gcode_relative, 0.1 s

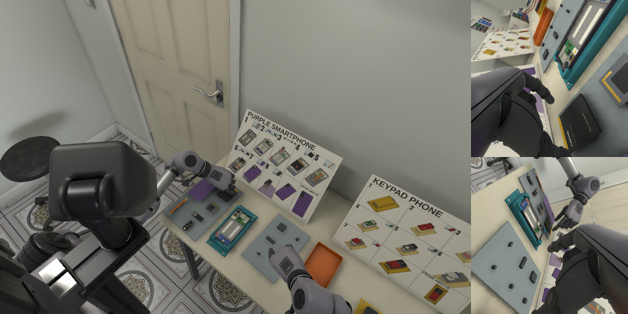R 482 -162 143, 58 2 -82, 8 99 8, 72, tips 15 -13 123, 26 105 125, 5 44 74, -11 40 66, -27 38 59. L 617 195 57, 50 -4 -87, -7 99 -8, 45, tips 15 -5 125, 24 -87 126, 5 -43 74, -11 -40 66, -27 -38 59. Base. Camera 131 -240 1021, 50 41 -76, 64 -77 1

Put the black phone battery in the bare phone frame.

T1 G91 G1 X0.0 Y0.0 Z0.0 A0.0 B0.0 C0.0 S71.3
T2 G91 G1 X0.0 Y0.0 Z0.0 A0.0 B0.0 C0.0 S46.8
